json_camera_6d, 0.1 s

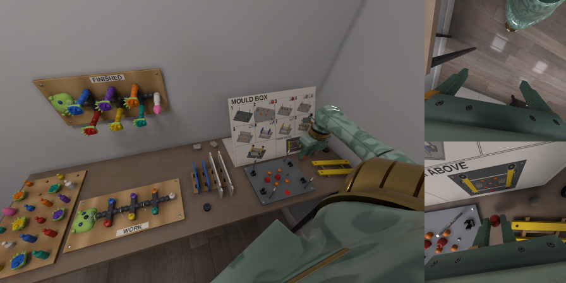R 411 61 701, 0 71 70, 95 -23 23, 22. L -463 452 181, 0 70 71, 47 63 -62, 110. Base. Head -36 44. Camera 581, 0 -72 -70
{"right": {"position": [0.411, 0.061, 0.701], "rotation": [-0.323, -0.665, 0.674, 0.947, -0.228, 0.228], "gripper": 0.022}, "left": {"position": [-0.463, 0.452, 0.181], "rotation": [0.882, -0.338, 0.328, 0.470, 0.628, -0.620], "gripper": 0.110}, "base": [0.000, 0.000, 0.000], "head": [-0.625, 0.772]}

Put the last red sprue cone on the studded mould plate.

{"right": {"position": [0.386, 0.068, 0.660], "rotation": [-0.306, -0.664, 0.682, 0.952, -0.209, 0.224], "gripper": 0.017}, "left": {"position": [-0.463, 0.452, 0.181], "rotation": [0.882, -0.338, 0.327, 0.470, 0.628, -0.620], "gripper": 0.110}, "base": [0.000, 0.000, 0.000], "head": [-0.625, 0.772]}
